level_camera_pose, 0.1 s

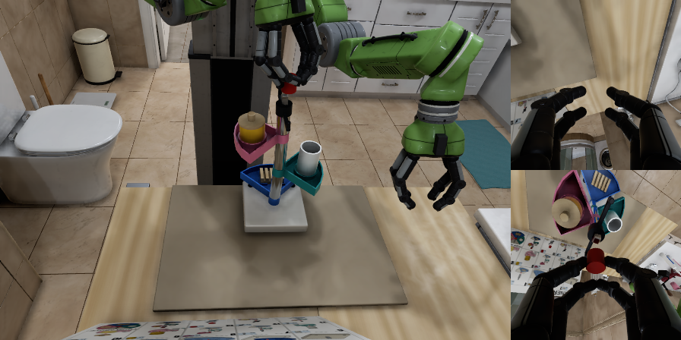R 86 290 542, 25 91 -32, 87 -7 48, 20, tips 18 -18 146, 18 18 146, -18 7 142, -18 -6 142. L 336 449 425, 11 94 -32, 97 -17 -15, 29, tips 18 23 147, 18 -22 146, -18 -22 147, -18 23 147. Base. Camera 1497, 5 68 73, 100 -7 0
R521572385525591468587493548020t500500500i500500500m500500500r500500500 L584612356511594468597483485029t500500500i500500500m500500500r500500500 B500500500

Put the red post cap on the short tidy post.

R522573386525591468587493548006t500508497i500490497m500503501r500496502
